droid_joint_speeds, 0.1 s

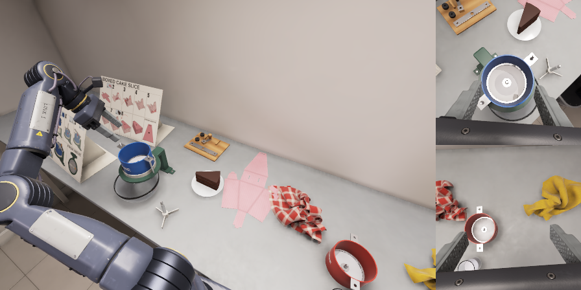R joints 82 39 125 103 119 -86 26, 423 -287 356, 49 9 -87, 18 -98 0, 110. L joints 106 50 114 55 129 -110 -71, 278 632 312, 38 -33 -87, -65 -76 0, 70. Torso joints 582. Base. Head 35 42. Camera 40 49 723, 61 43 -67, 57 -82 0

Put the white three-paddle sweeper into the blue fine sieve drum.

[0.01, 0.00, 0.02, 0.00, 0.00, -0.01, 0.00, 0.00, 0.73, 0.29, 0.36, 1.37, 0.22, 0.49, 0.46, 0.41, -0.001, 0.000, 0.000, 0.00, 0.00, 0.00]
